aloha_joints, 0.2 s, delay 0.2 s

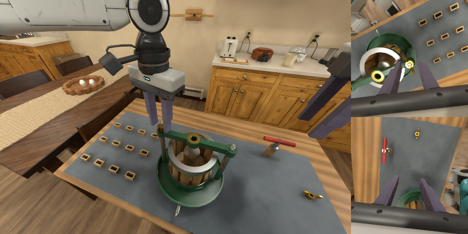R joints 126 65 -97 107 -67 110 -27, 381 -330 314, 0 0 -100, -95 31 0, 56. L joints 122 21 -101 97 119 -88 38, 413 55 269, 0 0 -100, 56 83 0, 42. Torso joints 370. Base. Head 2 41. Camera 154 3 527, 75 2 -66, 3 -100 0
[2.126, 0.370, -1.763, 1.685, 2.084, -1.540, 0.656, 0.33, 2.206, 1.139, -1.689, 1.868, -1.171, 1.926, -0.473, 0.44, 0.370, 0.000, 0.000, 0.000, 0.030, 0.720]

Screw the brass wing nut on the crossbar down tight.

[2.113, 0.373, -1.770, 1.699, 2.069, -1.524, 0.663, 0.01, 2.206, 1.139, -1.689, 1.868, -1.171, 1.926, -0.473, 0.44, 0.370, 0.000, 0.000, 0.000, 0.030, 0.720]
